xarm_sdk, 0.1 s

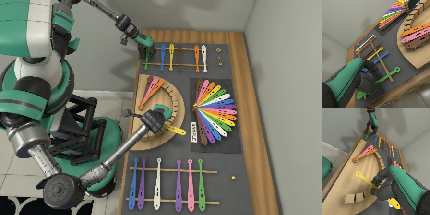R 518 -118 911, -1 -1 -100, 25 97 -1, 8, tips 15 33 124, 23 56 126, 6 56 126, -10 41 61, -22 40 55. L 437 323 848, 1 0 -100, -100 4 -1, 21, tips 15 -29 125, 24 -64 126, 7 -64 125, -10 -41 66, -21 -39 60. Base. Camera 557 -574 1768, -3 52 -85, 100 4 -1
right.set_servo_cartesian([518.4, -117.7, 910.8, -179.3, -0.7, 165.7])
right.set_gripper_position(69)
right.move_thumb(15.0, 33.1, 124.4)
right.move_index(23.4, 56.0, 126.1)
right.move_middle(6.4, 55.8, 125.5)
right.move_ring(-10.3, 40.7, 60.9)
right.move_little(-21.8, 40.3, 55.5)
left.set_servo_cartesian([437.3, 323.1, 847.9, -179.4, 0.0, -92.2])
left.set_gripper_position(184)
left.move_thumb(15.0, -28.6, 124.8)
left.move_index(24.1, -64.5, 125.9)
left.move_middle(6.6, -64.5, 124.9)
left.move_ring(-10.1, -40.6, 65.8)
left.move_little(-21.5, -39.2, 59.6)
base.move(0.0, 0.0, 0.0)

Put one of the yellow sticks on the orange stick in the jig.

right.set_servo_cartesian([506.9, -71.7, 911.0, -179.5, -0.7, 182.7])
right.set_gripper_position(0)
right.move_thumb(15.8, 37.8, 123.2)
right.move_index(22.9, 53.7, 125.5)
right.move_middle(6.0, 53.4, 124.4)
right.move_ring(-9.9, 40.5, 61.0)
right.move_little(-21.5, 40.3, 55.4)
left.set_servo_cartesian([437.0, 323.1, 847.6, -179.5, 0.1, -92.2])
left.set_gripper_position(186)
left.move_thumb(15.2, -27.8, 124.8)
left.move_index(24.0, -64.5, 125.9)
left.move_ring(-10.1, -40.6, 66.0)
left.move_little(-21.2, -39.2, 59.7)
base.move(-0.2, 0.0, 0.0)
